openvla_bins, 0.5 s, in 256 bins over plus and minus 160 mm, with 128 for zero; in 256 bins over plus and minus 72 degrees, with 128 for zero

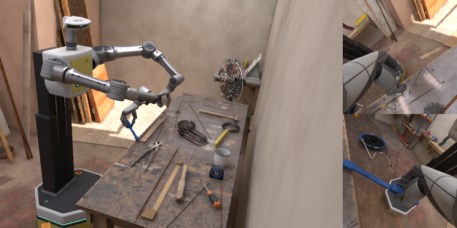R -276 73 1854, 0 94 34, -92 13 -36, 17, tips 17 37 132, 26 71 139, 9 71 139, -11 74 130. L -53 -67 2173, 6 93 35, 94 7 -35, 32, tips 15 -27 134, 25 -74 136, 7 -75 135, -11 -75 131. Base. Camera 865, 9 -91 -41

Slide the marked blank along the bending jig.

117 127 124 128 122 126 7 128 130 127 128 129 129 128 130 129 128 125 128 127 127 128 128 128 128 78 128 128 128 128 128 128 128 128 128 128 128 128 128 128 128
